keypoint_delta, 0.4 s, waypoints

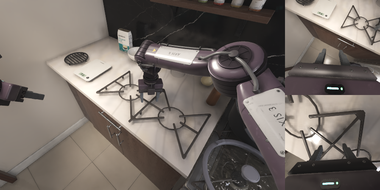R 37 520 473, 0 100 0, 100 0 8, 66. L -395 356 343, 18 81 55, 95 0 -30, 44. Base. Head 0 46. Camera 1487, 0 72 70, 100 0 0

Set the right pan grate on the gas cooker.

R500532500501500500501500500 L500500500 B500500500
